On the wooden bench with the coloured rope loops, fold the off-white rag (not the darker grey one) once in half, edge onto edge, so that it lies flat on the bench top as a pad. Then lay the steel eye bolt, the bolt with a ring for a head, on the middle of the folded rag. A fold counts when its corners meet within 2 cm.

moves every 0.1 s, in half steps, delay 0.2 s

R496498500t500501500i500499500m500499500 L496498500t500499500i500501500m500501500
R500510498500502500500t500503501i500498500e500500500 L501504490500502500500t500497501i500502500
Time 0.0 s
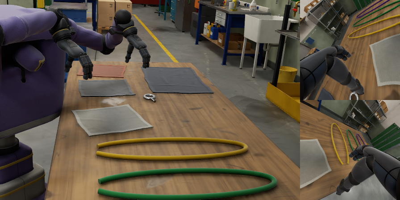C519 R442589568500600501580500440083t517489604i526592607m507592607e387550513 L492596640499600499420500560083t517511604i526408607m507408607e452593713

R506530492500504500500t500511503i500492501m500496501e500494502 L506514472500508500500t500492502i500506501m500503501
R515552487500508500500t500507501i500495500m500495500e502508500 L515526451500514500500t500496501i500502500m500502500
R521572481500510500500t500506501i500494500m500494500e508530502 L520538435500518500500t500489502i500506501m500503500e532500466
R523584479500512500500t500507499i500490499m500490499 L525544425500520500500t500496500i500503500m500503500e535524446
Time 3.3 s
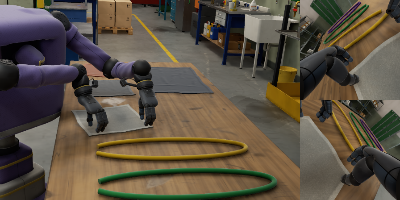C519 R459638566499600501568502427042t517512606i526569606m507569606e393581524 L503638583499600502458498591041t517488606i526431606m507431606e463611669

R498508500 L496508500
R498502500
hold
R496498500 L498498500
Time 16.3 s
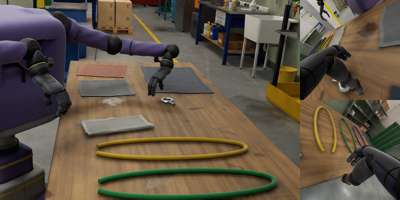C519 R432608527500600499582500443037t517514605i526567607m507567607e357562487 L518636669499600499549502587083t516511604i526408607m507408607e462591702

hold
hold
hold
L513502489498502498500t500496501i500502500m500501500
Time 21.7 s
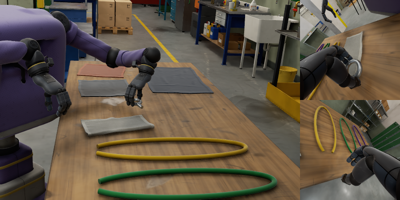C519 R432608527500600499582500443037t517514605i526567607m507567607e357562487 L491629609500600499548501588054t517497605i526427606m507427606e464603687

L446524429
L454530439
L466534460
L481532479
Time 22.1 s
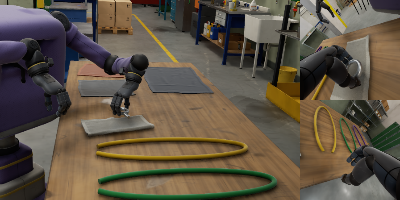C519 R432608527500600500582500443037t517514605i526567607m507567607e357562487 L479634593500600499548501588054t517497605i526427606m507427606e463609678

L491528491
L494518496
L496508498
Lt501475498i500516497m500509499
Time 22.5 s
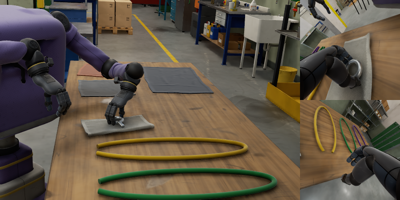C519 R432608527500600500582500443037t517514605i526567607m507567607e357562487 L475641588500600499548501588054t517497605i526427606m507427606e461613674

hold
hold
Lt501477499i500514498m500507500
Lt501490502i500503501m500499501
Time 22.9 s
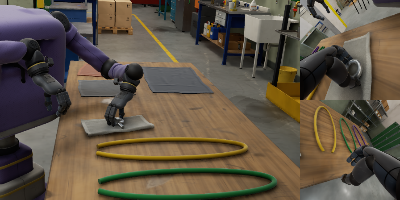C519 R432608527500600500582500443037t517514605i526567607m507567607e357562487 L475641588500600499548501588054t516497605i526427606m507427606e461613673

Lt501505501i500490501m500489501
Lt501510500i500485500m500485500
L498498502t501513498i500485499m500485499
L498496502t500512497i500488498m500488498
L498494502t500509497i500492498m500492498
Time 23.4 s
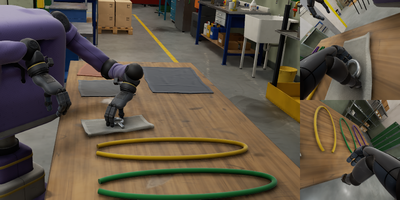C519 R432608527500600500582500443037t517514605i526567607m507567607e357562487 L475641588500600499548501588069t517502607i526417607m507417607e461613673

L498492500t500505498i500498499m500498499
L498484502t500499500i500502500m500502500
L498472502t500497501i500504501m500504501
L500458504
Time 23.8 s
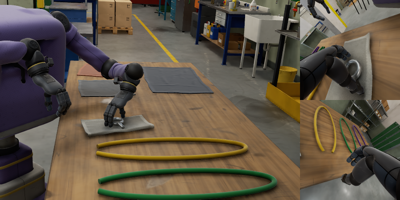C519 R432608527500600500582500443037t517514605i526567607m507567607e357562487 L475640588500600499548501588083t517512604i526408605m507408605e461613673

L502444508t500498501
L505428522
L510418537
L515420553
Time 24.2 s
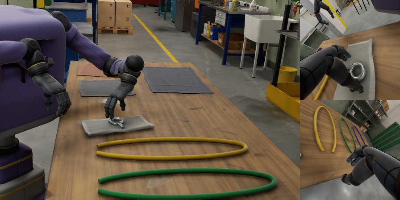C519 R432608527500600500582500443037t517514605i526567607m507567607e357562487 L475631589500600499548501588082t517509605i526412606m507412606e463610673

L516428561
L516444559
L513460549
L508480529
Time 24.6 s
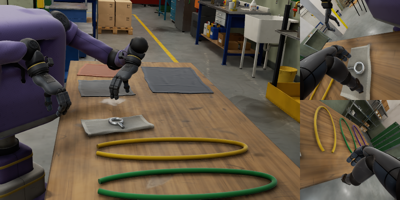C519 R432608527500600500582500443037t517514605i526567607m507567607e357562487 L479615601500600499548501588081t517508605i526412606m507412606e466603680

hold
L498498500
hold
hold
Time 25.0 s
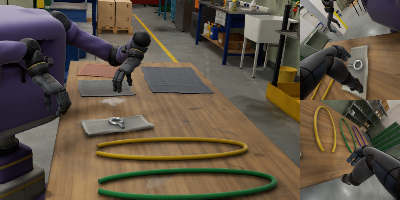C519 R432608527500600500582500443037t517514605i526567607m507567607e357562487 L481612606500600499548501588081t517508605i526412606m507412606e466600685

hold
hold
hold
hold
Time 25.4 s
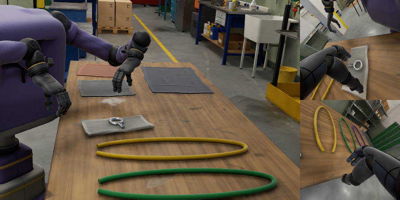C519 R432608527500600500582500443037t517514605i526567607m507567607e357562487 L481612606500600499548501588081t517508605i526412606m507412606e466600685

hold
hold
hold
hold
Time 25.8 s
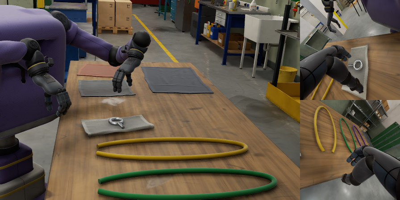C519 R432608527500600500582500443037t517514605i526567607m507567607e357562487 L481612606500600499548501588081t517508605i526412606m507412606e466600684

done
